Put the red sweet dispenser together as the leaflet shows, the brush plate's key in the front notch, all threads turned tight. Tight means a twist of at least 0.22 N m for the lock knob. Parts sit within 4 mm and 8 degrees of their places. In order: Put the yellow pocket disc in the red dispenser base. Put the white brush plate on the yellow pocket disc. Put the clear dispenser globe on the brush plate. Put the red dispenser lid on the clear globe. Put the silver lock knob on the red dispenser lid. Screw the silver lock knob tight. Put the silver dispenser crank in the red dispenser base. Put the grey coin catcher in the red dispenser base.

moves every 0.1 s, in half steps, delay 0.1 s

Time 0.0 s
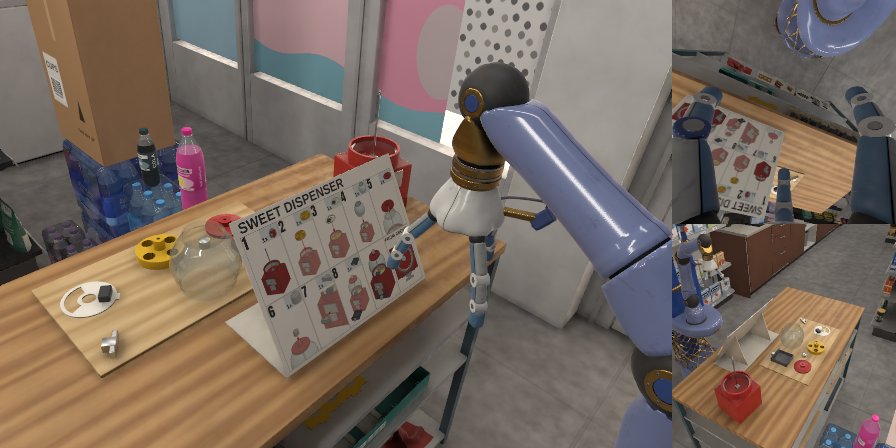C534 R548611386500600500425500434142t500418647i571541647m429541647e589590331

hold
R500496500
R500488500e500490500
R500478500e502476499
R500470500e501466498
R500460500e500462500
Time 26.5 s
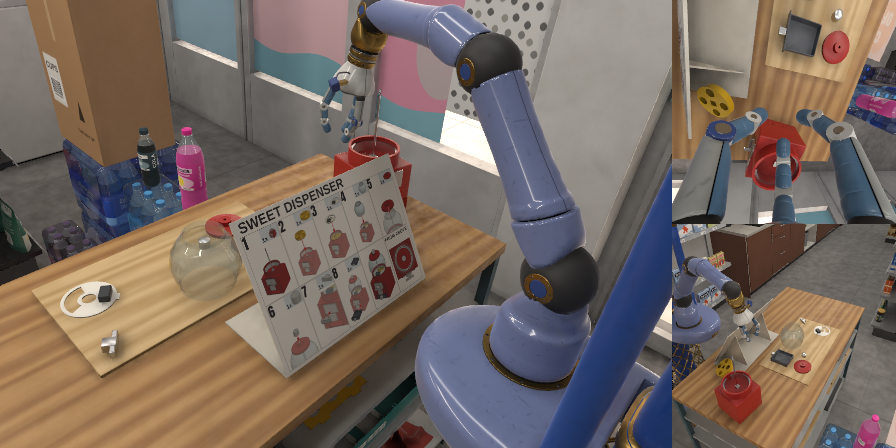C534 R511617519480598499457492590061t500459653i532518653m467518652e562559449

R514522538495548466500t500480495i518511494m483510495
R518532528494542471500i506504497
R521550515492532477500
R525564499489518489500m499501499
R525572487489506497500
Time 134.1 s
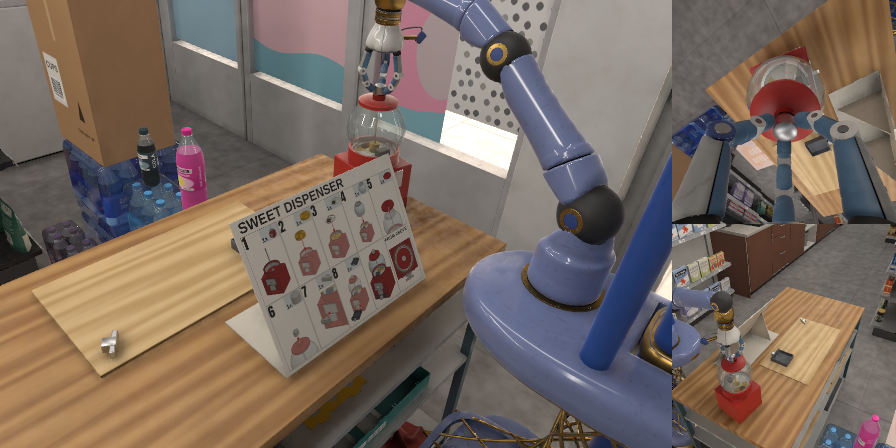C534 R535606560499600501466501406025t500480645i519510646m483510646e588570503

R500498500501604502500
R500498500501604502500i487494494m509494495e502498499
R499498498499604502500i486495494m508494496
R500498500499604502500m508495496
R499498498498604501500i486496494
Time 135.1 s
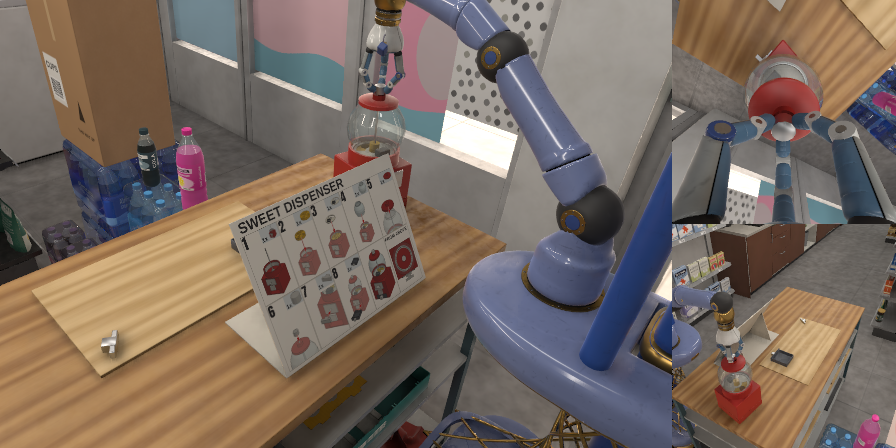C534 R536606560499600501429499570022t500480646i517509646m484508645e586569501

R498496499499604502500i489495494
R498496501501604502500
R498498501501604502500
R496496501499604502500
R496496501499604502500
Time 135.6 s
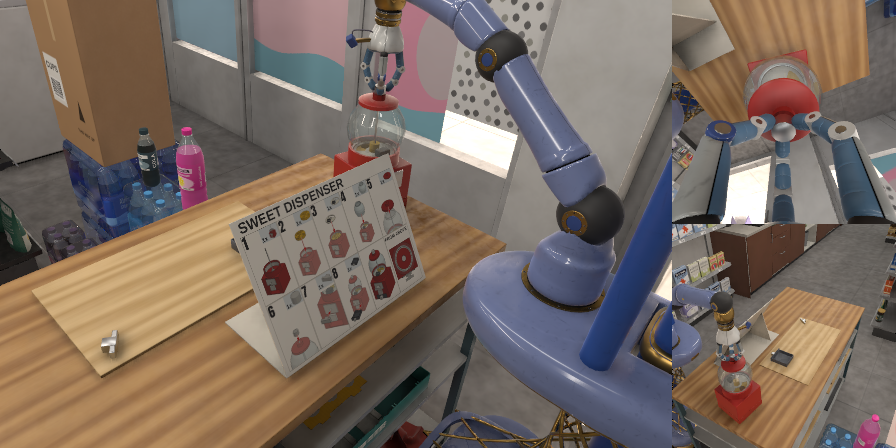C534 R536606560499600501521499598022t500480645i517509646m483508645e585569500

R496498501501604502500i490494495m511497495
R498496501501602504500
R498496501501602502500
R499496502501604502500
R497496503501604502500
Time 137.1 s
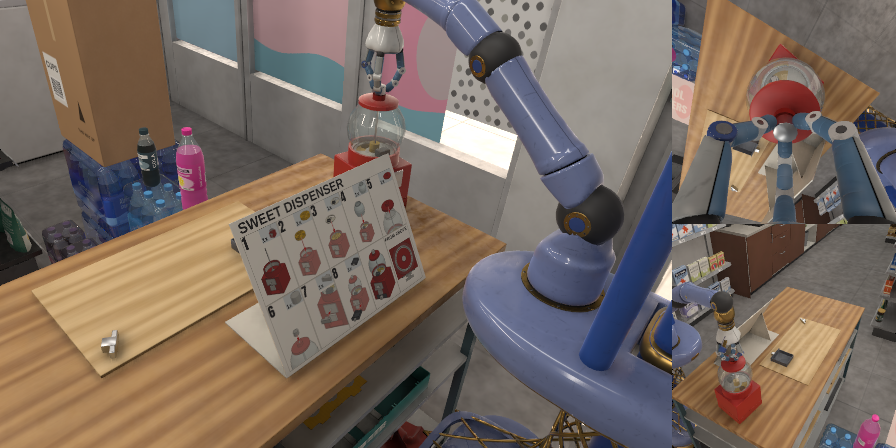C534 R535606560499600501569502427022t500482645i517510646m484511645e581569497

hold
hold
R500500500500500500500
Ri488495494m509491495
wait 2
R500498500500498500500t500506497m509493495
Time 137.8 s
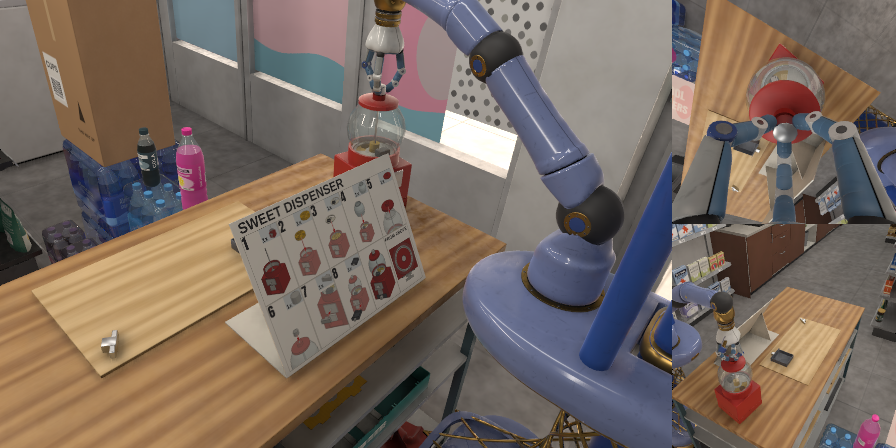C534 R535606560499600501568502427022t500482645i517510646m484510645e581569497

R500496500500492500500t500503499i494498498m504496498
R498496501502482499500t500499500i500499500m501500500
R500496500502464499500i501500500m500501500
R500496500499444498500t500498500i502500500m499501500
R501498502499422498500t500498500
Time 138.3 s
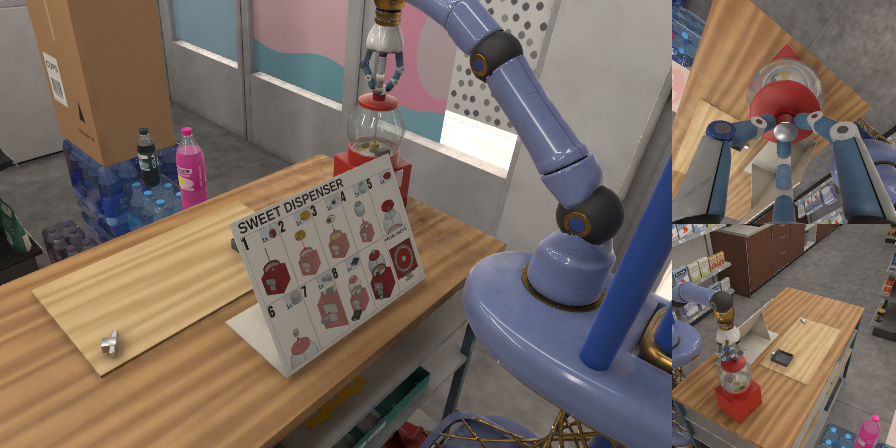C534 R535606560499600502582502443026t500480645i519512647m482510646e582568497

R501500502501404498500
R502500499502400499500m501500499
R502500499500400500500
R500498500499398498500
R498500501501398498500
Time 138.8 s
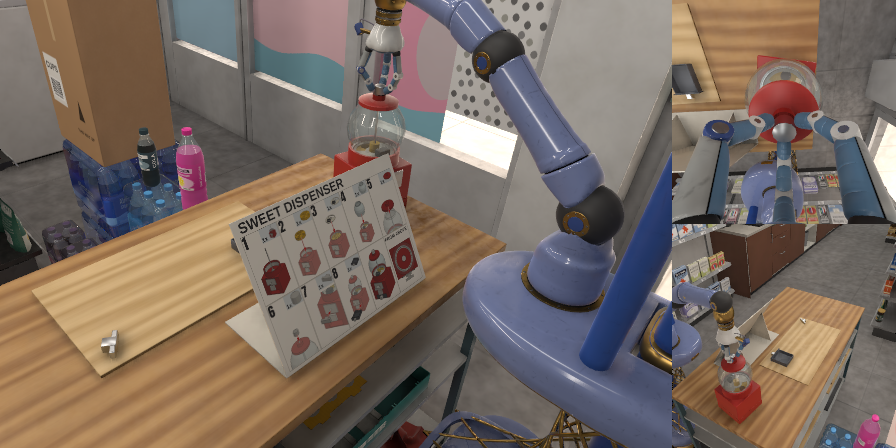C534 R535606560499600501595501531028t500479645i519511646m481511645e583569498

R500500500501398498500
R502500501502398499500m502500499
R501500502500398500500
R500498500499398498500
R500500500501398498500t500501500
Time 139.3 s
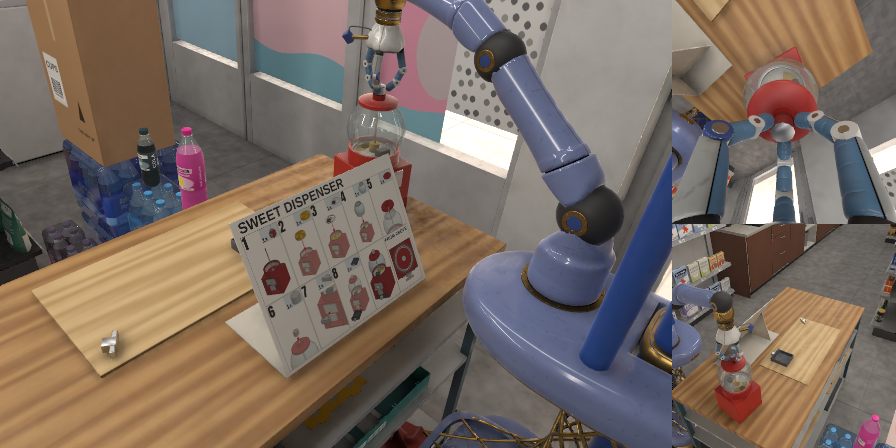C534 R535606560498600501526499596028t500478645i519511646m481512645e584569500

R500502500501398498500
R502500499501398498500t500502499
R502500501501398498500
R501500502499398498500
R500500500499398498500
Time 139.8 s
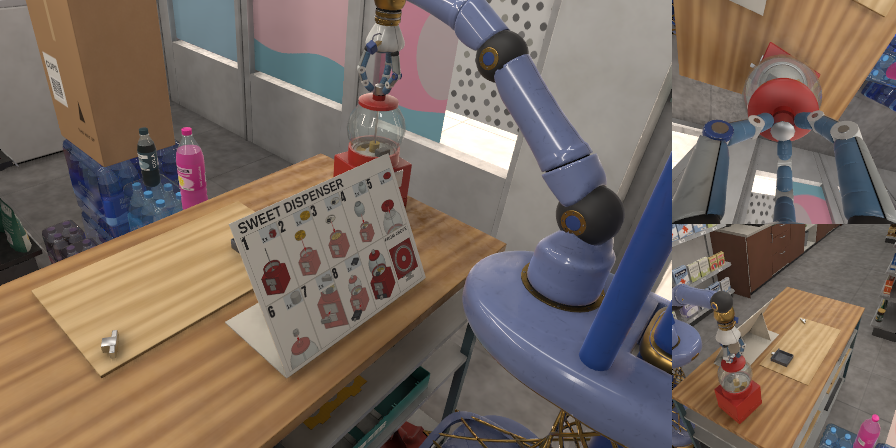C534 R536606560499600501434498575028t500478645i519511646m482512645e586569501

R500500500502398499500t500502499
R500498500502400499500t500503499
R500500500501398498500
R498500501501396498500
R500500500499398498500i500500499
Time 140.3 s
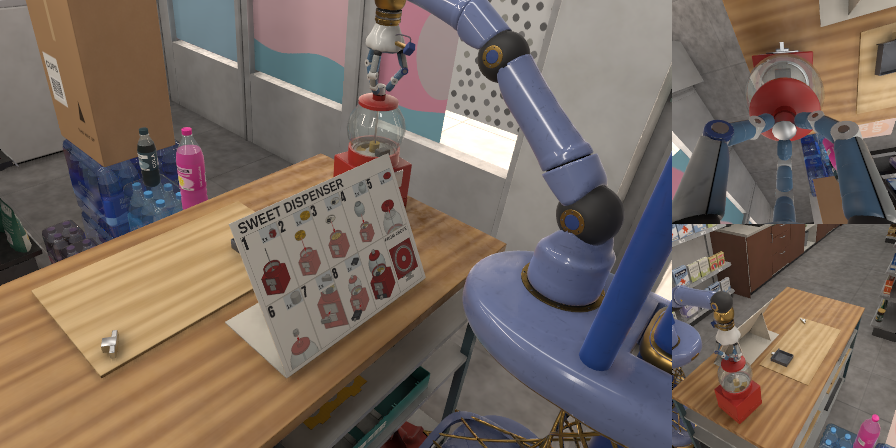C534 R535606560499600502401499486027t500479645i519512647m482512645e587569502

R500500500501398498500
R498500501502398499500
R500498500502398499500
R502500499501400498500i500499500
R500500500501398498500t500499500
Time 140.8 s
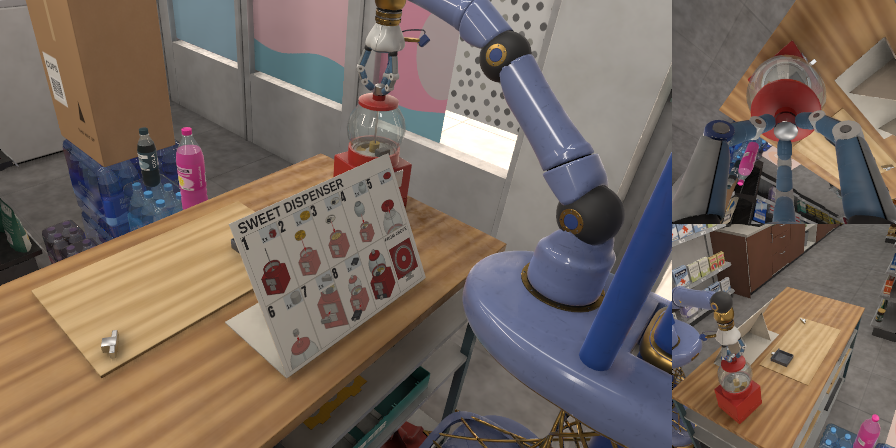C534 R536606560499600502457501410027t500480645i520512646m482512645e588570503

R500500500501398498500
R500500500502398499500
R500500500500398500500
R500498500501406498500
R501498502502442499500e506504509
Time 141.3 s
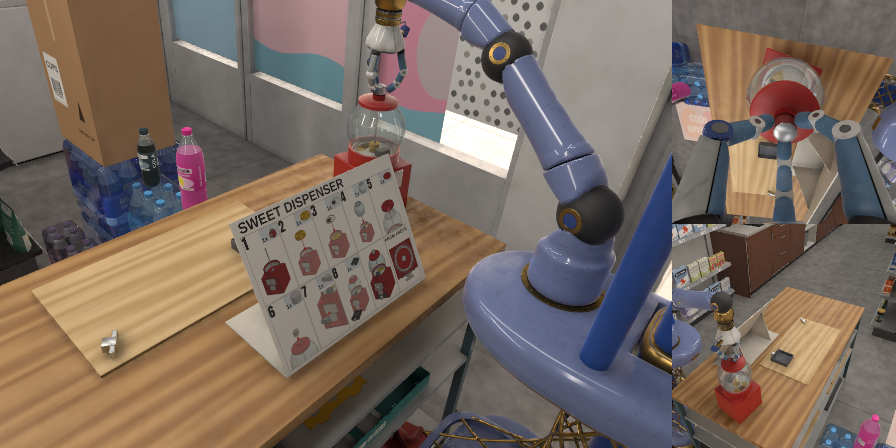C534 R535606560499600501551502414028t500479645i520511646m481511645e589570504

R502500499500480500500m500500501
hold
hold
R500498500500506500500t500498502i499500501m500499501
R500498500500512500500t500501502i497499501m503498501
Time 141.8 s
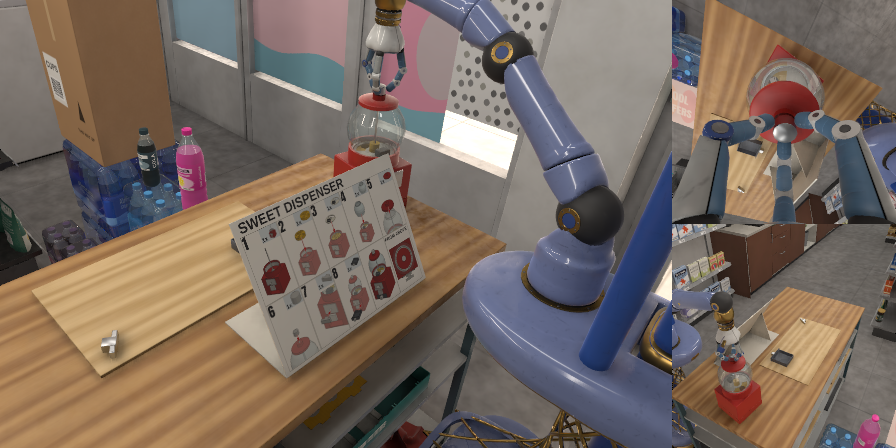C534 R536606560499600502564502423028t500479645i520511646m481512646e590571505

R500500500500524500500i497498501
R500500500500542500500t500504500i495497500m504497500
R500500500499570502500t500505500i495497499m500500499
R500500500499592502500t500502499i496498498m504497498
R500500500498602501500t500505497i490497495m509494495
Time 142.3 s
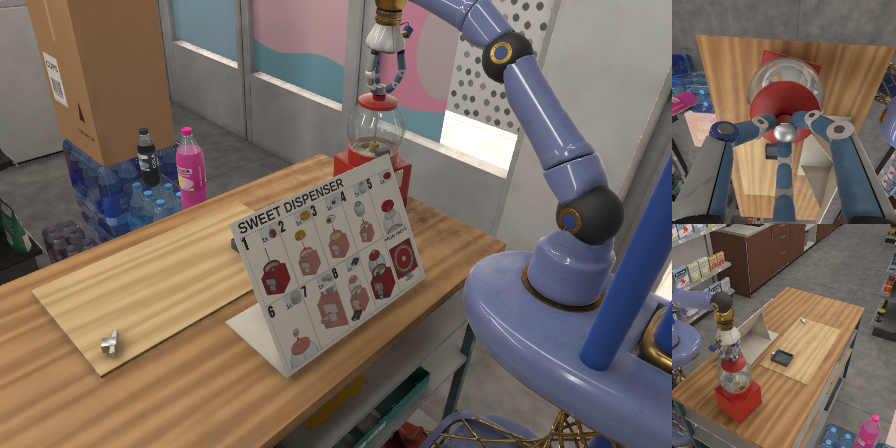C534 R536606560499600501525502403024t500482647i518508647m481512647e590570505

R498500501498604501500t500508496i485495493m515490493
R498498501499602502500t500509495i484494492m515490492
R498498501501602502500t500508496i483495492m513490493
R498498501500604500500
R498496501499606502500
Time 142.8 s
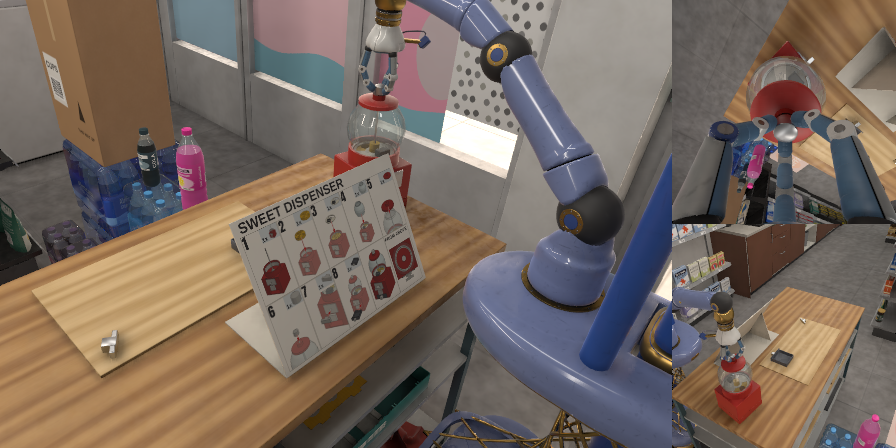C534 R536606560499600501433501426022t500482645i519507647m484511646e588570503

R498498501499604502500t500509496i483497492
R499496502501604502500m511492494
R499496502501604502500
R498496501499604502500
R499496502499604502500
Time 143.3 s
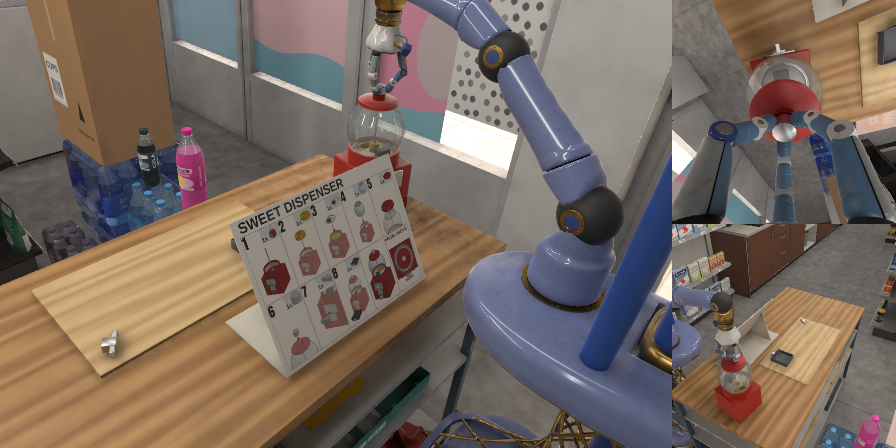C534 R536606560499600501402499518022t500481646i518507646m484509646e587569502

R499496502501602502500
R499496502501604502500i483499493m512493494
R499496502501604502500
R499496504499604502500
R501496504499604502500
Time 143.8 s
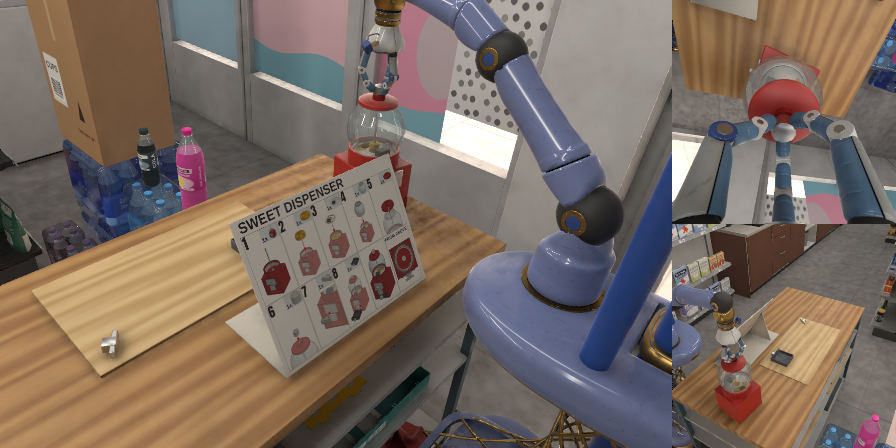C534 R535606560499600501462499592022t500481646i517507646m483508646e586569500

R501496504501602502500
R501496504501604502500
R501496504501604502500t500511495i486498494m515495493
R501496504501604502500
R502496501501604502500
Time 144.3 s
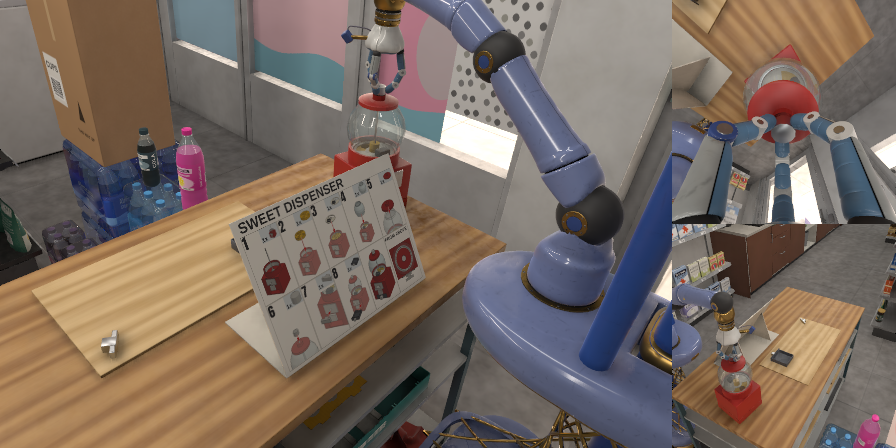C534 R535606560499600501557500582022t500481646i516508646m482508647e584569499

R502496501501602502500
R501496504501602502500i487496494
R503494503501604502500
R502496501501604502500
R502496501499604502500
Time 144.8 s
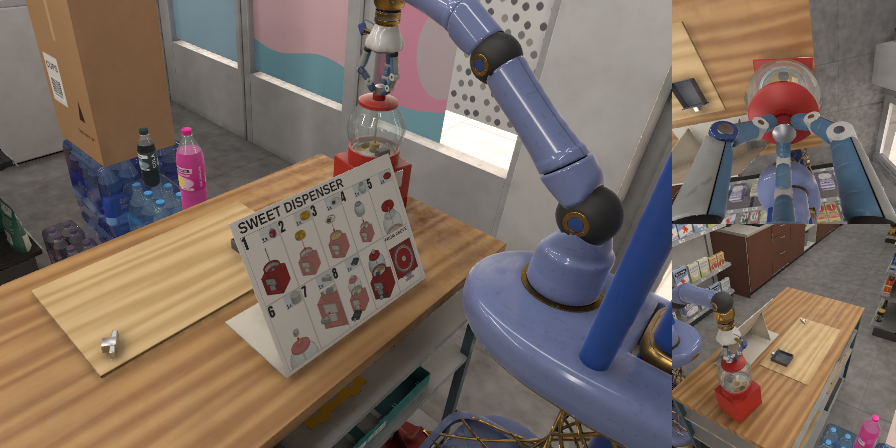C534 R535606560499600501600501496022t500482646i516509646m482510647e582569498

R502494501499604502500
R502496499501596502500
R500496500502558501500
R500494500500520500500
hold
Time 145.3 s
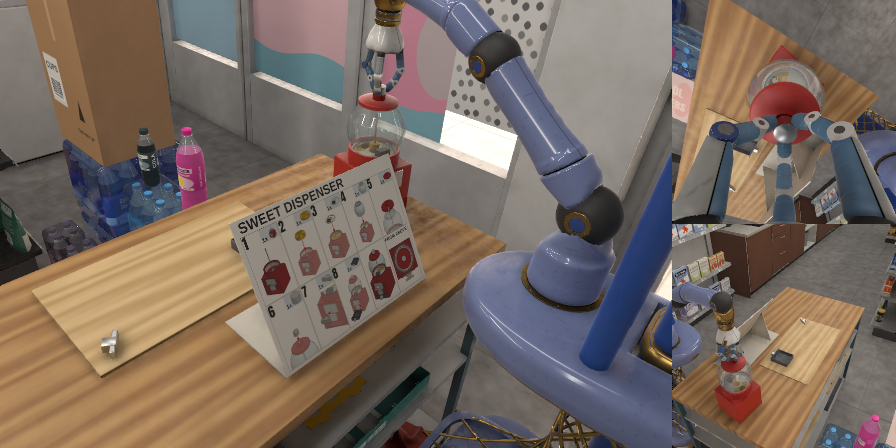C534 R535606561499600502570502428022t500483645i517509647m482511647e581569497

R502496499t500508496i485494493
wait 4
R502494499
R504492499
hold
hold
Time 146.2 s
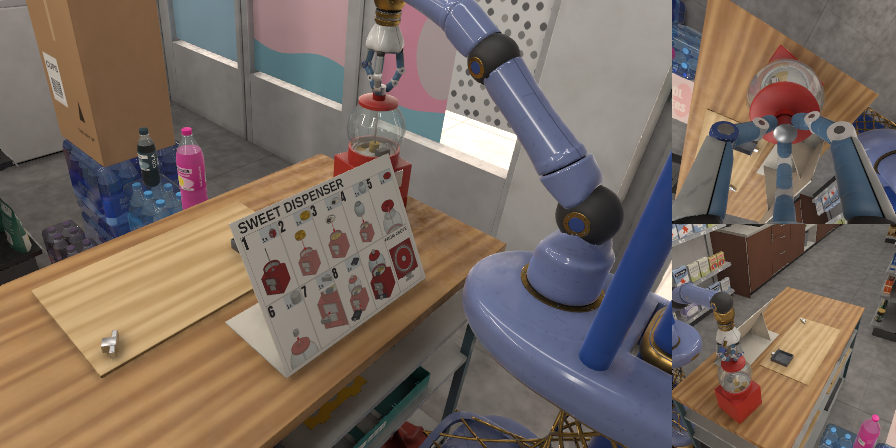C534 R536606561499600501570501428022t500483645i517509647m482511647e581569497

R502498499
hold
hold
Ri486495493m516492492
R502496499500498500500t500506498i490497496m511495495
R502494499500494500500t500502499i497499499m503498499
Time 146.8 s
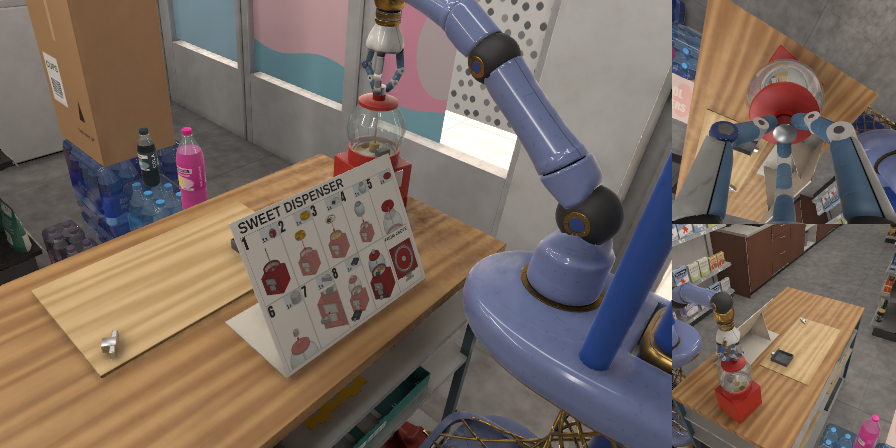C534 R536606561499600501570502428022t500483645i517509647m482511647e581569497

R502492499502486499500t500499500i501500500m499500500
R502492499502464499500t500499500i501500500m499501500
R501496498500442500500t500498499i502501499m500501499
R502500499499420498500t500498499m499502499
R500500500501404498500t500497500i503502500m498502500
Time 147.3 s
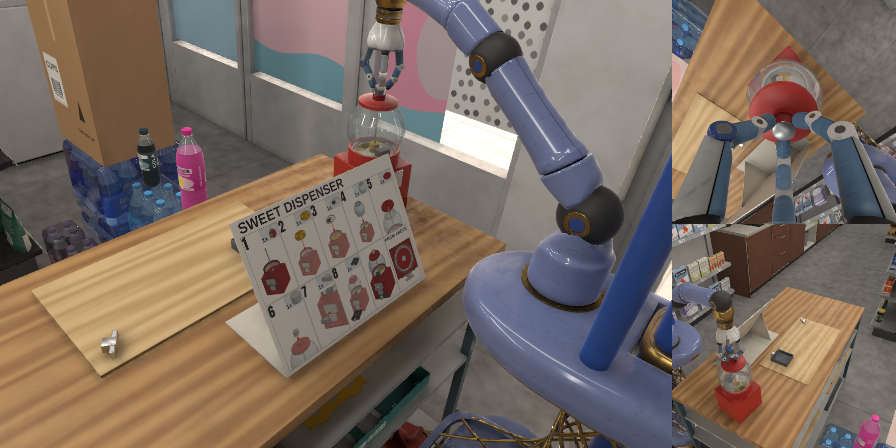C534 R536605560499600502587502450026t500480646i518509647m480511647e582569498

R500500500501398498500t500497500m498502500
R500500500499398498500t500498500i503502500m499501500
R500500500499398498500t500499501m500499500
R500500500502398499500t500499501i501501500m500499500
R502498499502400499500t500499501
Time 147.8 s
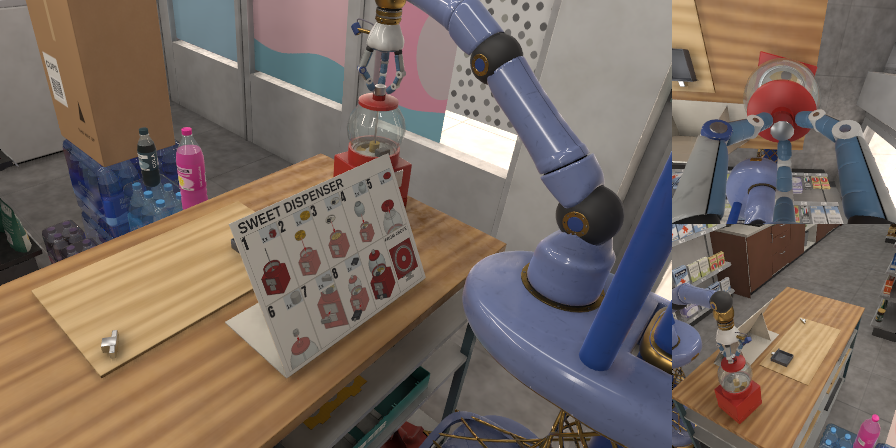C534 R536605561499600501590500543033t500477646i521512646m478513647e583570499

R502500499499400498500
R498500501499398498500t500499500
R500500500501398498500
R502500499502398499500
R500500500500398500500
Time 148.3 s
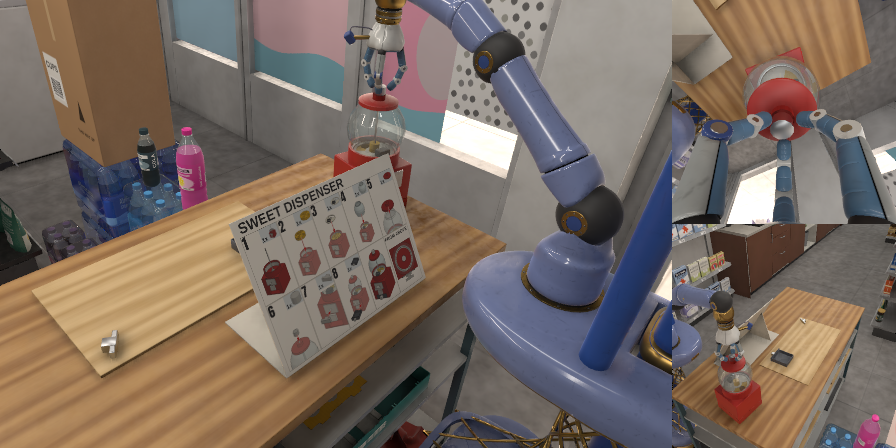C534 R536605560499600501515499599034t500475647i522512647m478513647e584569500

R500500500501398498500
R500500500501398498500
R501498498501398498500
R500500500501398498500
R500500500499398498500
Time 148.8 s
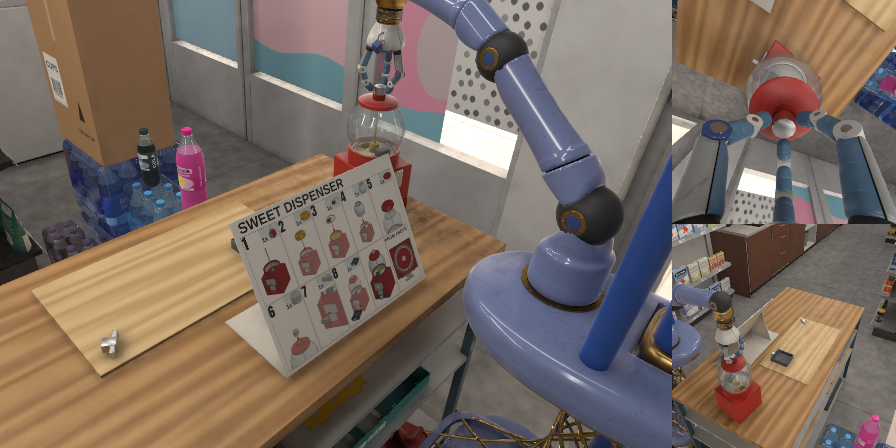C534 R536605560499600501426498567034t500475646i522512647m478513647e586569501

R500500500499398498500
R500500500501398498500
R499498498501398498500
R500498500502398499500
R500500500502398499500
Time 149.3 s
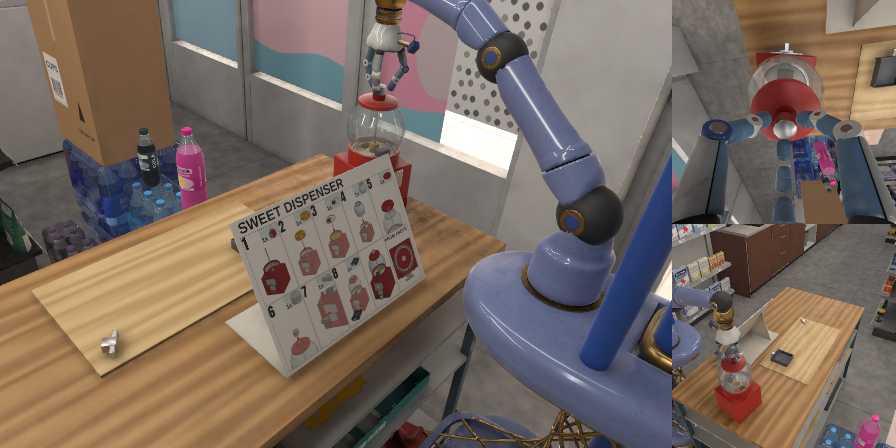C534 R536605560499600501403500475034t500475646i522512647m478513647e586570502

R502500499501398498500
R500500500501398498500
R498500501501398498500
R500498500502398499500
R500498500500398500500
